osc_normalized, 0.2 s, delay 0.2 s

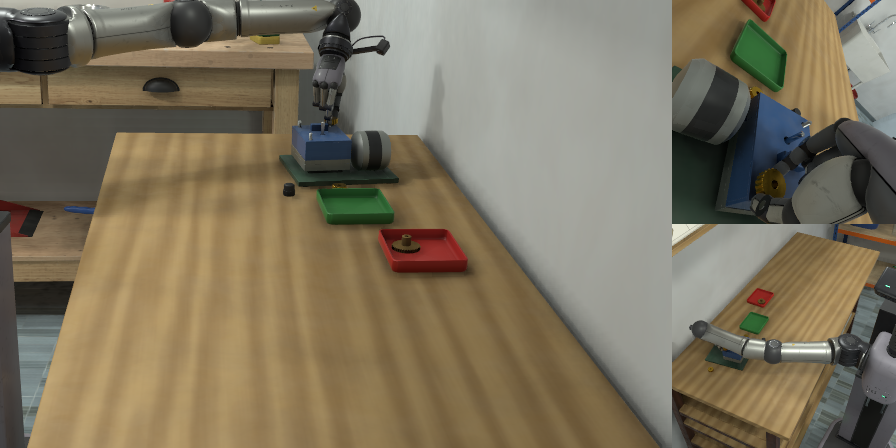R 209 -656 91, 0 0 -100, -96 28 0, 11, tips 14 23 104, 12 57 105, 6 38 55, -8 35 48. Base. Camera -1633 -618 549, 94 -3 -34, -1 -100 4

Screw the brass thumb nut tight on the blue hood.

[0.004, -0.003, -0.001, 0.002, -0.001, 0.473, 0.61, -0.001, -0.021, 0.000, -0.001, 0.019, 0.001, 0.000, 0.000, 0.000, 0.000, 0.000, 0.000, 0.000, 0.000, 0.000]
